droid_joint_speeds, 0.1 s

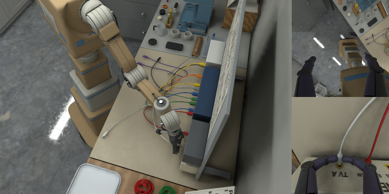R joints 11 31 89 64 11 -83 -140, 92 -768 41, 15 -19 -97, 78 62 0, 7, tips 0 -13 129, 0 10 130. L joints 161 -3 -146 73 -83 81 -140, 358 197 557, 0 0 -100, 0 -100 0, 126, tips 0 75 146, 0 -74 147. Torso joints 580. Base. Camera -298 -1099 1177, 31 48 -82, 82 -57 -3

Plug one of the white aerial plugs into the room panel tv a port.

[0.02, 0.05, 0.00, -0.13, -0.02, 0.08, 0.02, 1.00, 0.000, 0.000, 0.000, 0.000, 0.000, 0.000, 0.00, 0.00, 0.00, 0.00, 0.00, 0.00, 0.00, 0.00, 0.000, 0.000, 0.000, 0.000, 0.000, 0.000, 0.000, 0.000, 0.000, 0.00]
